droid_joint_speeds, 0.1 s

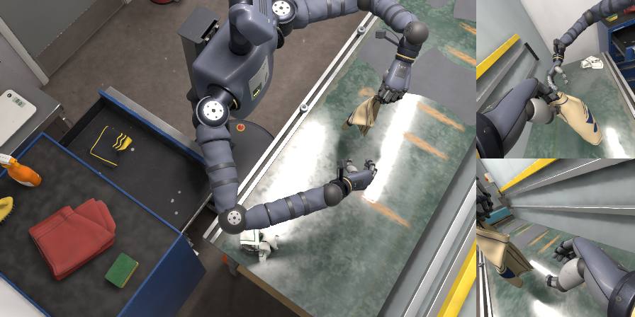R joints 72 48 -80 98 113 -32 25, 547 -41 234, -30 75 -59, 92 39 3, 39, tips 15 20 124, 21 74 126, 4 74 126, -13 74 122, -28 76 109. L joints 87 50 -63 97 117 -77 -20, 498 143 369, -12 -18 -98, -31 94 -13, 0, tips 15 -47 121, 21 -58 126, 4 -56 124, -12 -52 122, -27 -54 109. Torso joints 712. Base. Camera 485 -710 1581, -21 32 -92, 86 52 -2

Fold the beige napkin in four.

[-0.18, -0.18, 0.21, -0.36, 0.37, -0.33, -0.50, 0.59, 0.000, 0.000, 0.000, 0.000, 0.000, 0.000, 0.000, 0.000, 0.000, 0.000, 0.009, 0.000, -0.001, 0.011, 0.000, -0.02, -0.20, 0.07, -0.31, 0.22, -0.38, -0.56, 1.00, 0.000, 0.000, 0.000, 0.000, 0.000, 0.000, 0.000, 0.000, 0.000, 0.000, 0.000, 0.000, 0.000, 0.000, 0.000, 0.000, 0.000, 0.000, 0.00]
